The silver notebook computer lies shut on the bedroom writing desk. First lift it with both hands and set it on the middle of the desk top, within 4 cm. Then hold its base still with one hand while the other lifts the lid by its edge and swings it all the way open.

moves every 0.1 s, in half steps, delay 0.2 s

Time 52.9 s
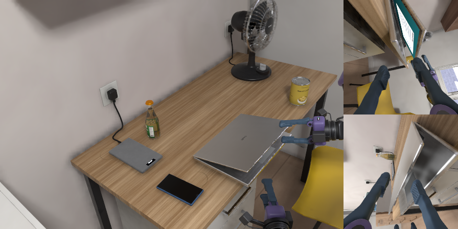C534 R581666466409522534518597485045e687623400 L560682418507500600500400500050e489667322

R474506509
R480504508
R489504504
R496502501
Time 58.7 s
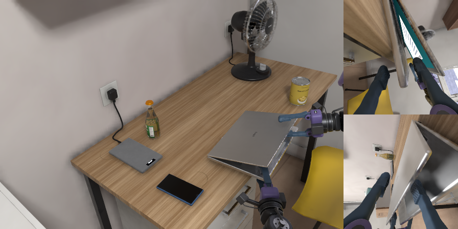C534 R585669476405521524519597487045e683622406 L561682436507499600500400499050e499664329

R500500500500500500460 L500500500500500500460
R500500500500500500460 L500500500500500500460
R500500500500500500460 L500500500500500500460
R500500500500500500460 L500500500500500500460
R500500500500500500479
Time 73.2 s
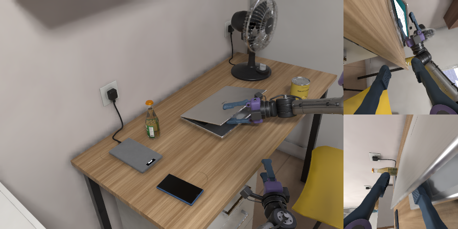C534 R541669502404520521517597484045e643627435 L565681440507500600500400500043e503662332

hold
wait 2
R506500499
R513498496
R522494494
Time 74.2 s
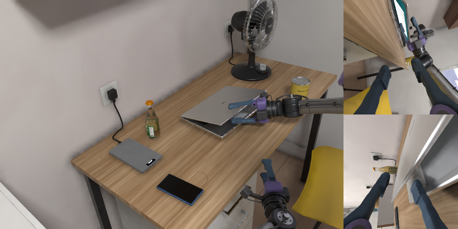C534 R548668500404520521517597484045e649626433 L565681440507500600500400500043e503662332

R534492490
R526496493
R519496498
R509498498
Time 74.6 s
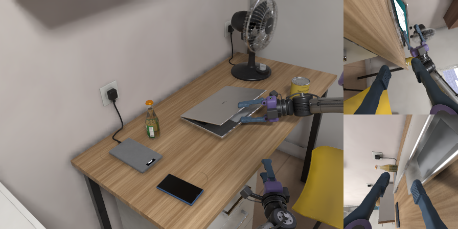C534 R556666499404520521517597484045e656624430 L565681440507500600500400500043e503662332

hold
R502500500
hold
hold
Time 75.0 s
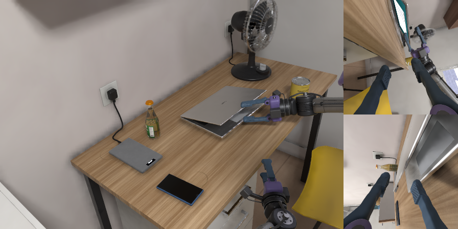C534 R557666498404520521517597484045e656624429 L565681440507500600500400500043e503662332

R496500501 L498502500500500500506
R489502502
R483502503 L498504500
R478504506500502500500 L498504500
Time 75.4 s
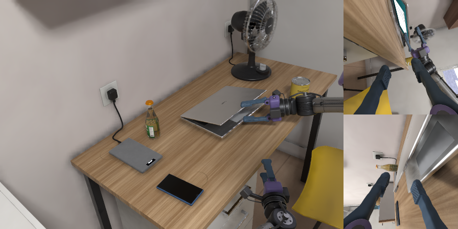C534 R556666499404520521517597484045e656624430 L564681440507500600500400500050e503663332

R472506509 L498504500
R467506510500502500500
R464506509 L500502498
R466506510500502498500
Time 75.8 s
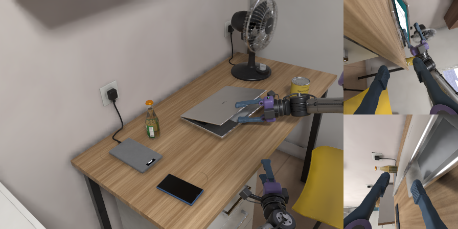C534 R551667500404520522517597484045e653625431 L564682440507500600500400500049e503663331

R470506506500504498500 L500500500
R476504506
R485502505e484496507
R489502504
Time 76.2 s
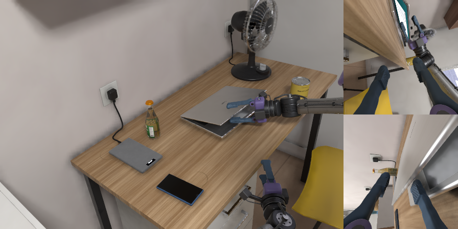C534 R544668502405521523517597484045e647626434 L564682439507500600500400500049e503663331

hold
hold
hold
hold
R500500500500500500460
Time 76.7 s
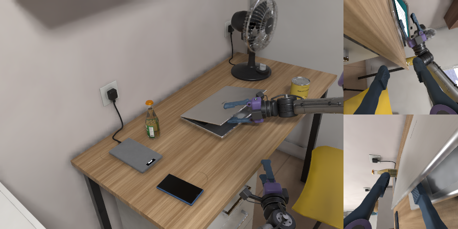C534 R542669502405521524517597484045e644626435 L564682439507500600500400500049e503663331

R500500500500500500460
R500500500500500500460
R500500500500500500471
hold
hold
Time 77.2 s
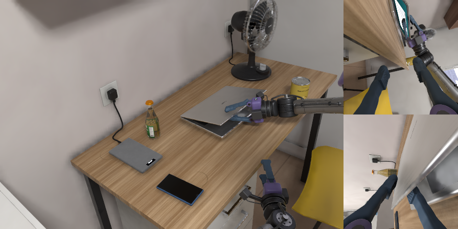C534 R542669502405521524517597484005e644626435 L564682440507500600500400500049e503663331

hold
R500500500
hold
R500502498
R500504498
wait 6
R503504494
R507504487500498500500
R510504478500496500500
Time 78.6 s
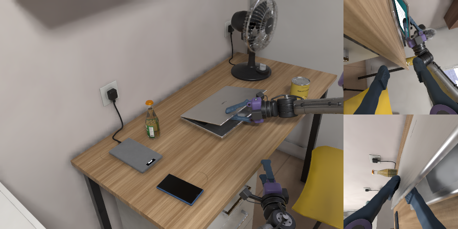C534 R542669502405520524517597484005e644626435 L564682439507500600500400500049e503663331

R515504464500494500500
R519504455498492500500
R525504444498490500500
R529504436500490500500
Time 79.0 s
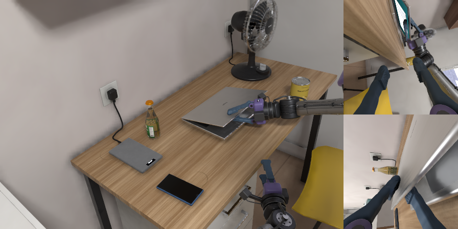C534 R544669498404520521517597485005e649626433 L564682440507500600500400500049e503663331

R532504431500488500500
R533504425498488498500
R535502423498488498500
R535502423498488500500
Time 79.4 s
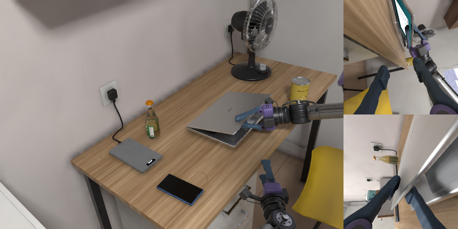C534 R550669485403520514518597486005e660625427 L564682440507500600500400500049e503663331

R535502427500490500500
R534502429500490500500
R533502433498490500500
R530502439498492500500
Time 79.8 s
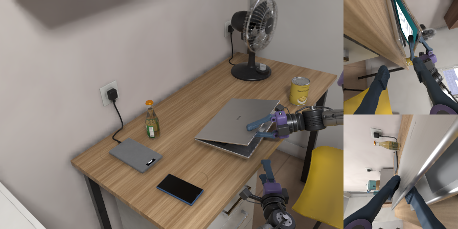C534 R557669472402520508519597487005e668623422 L564682440507500600500400500049e503663331

R528502442498492500500
R524502448498492500500
R521502455
R517500463498496500500
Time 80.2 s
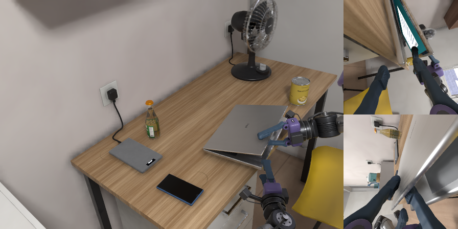C534 R564669458402521502520597488005e676621414 L564682440507500600500400500049e503663331

R514500472
R510498480498498502500
R507500485e510504492
R504500491498498500500e505506493 Le502496502
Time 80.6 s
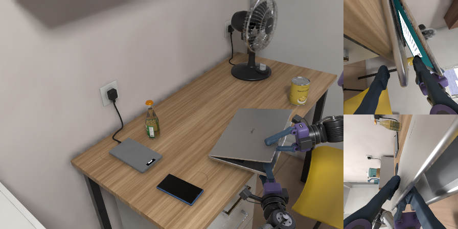C534 R568669452402521500521597489005e679620410 L564682440507500600500400500049e503663331

hold
hold
hold
L500500500500500500460
